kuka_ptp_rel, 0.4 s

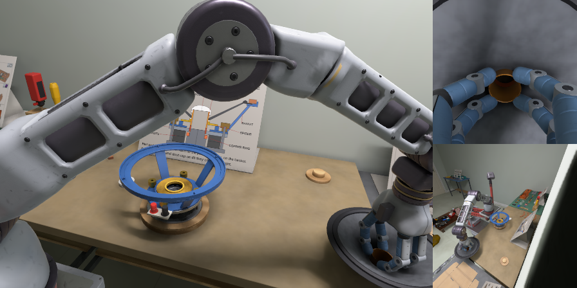R joints 67 51 66 1 62 83, 583 -653 56, 1 0 -100, -87 -49 -1, 18, tips 19 -17 145, 18 17 146, -18 18 145, -18 -18 146. Torso joints 330. Base. Camera 108 -412 488, 87 21 -45, 26 -96 5

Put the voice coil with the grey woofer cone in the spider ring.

PTP_REL {A1 -0.01, A2 -0.40, A3 -0.29, A4 0.00, A5 0.68, A6 0.02}
GRIP(3.5)
SET_thumb({thumb_x 0.3, thumb_y -1.0, thumb_z 0.2})
SET_index({index_x 0.0, index_y 2.7, index_z 1.2})
SET_middle({middle_x 0.0, middle_y 2.2, middle_z 0.2})
SET_ring({ring_x 0.0, ring_y -2.4, ring_z 1.0})
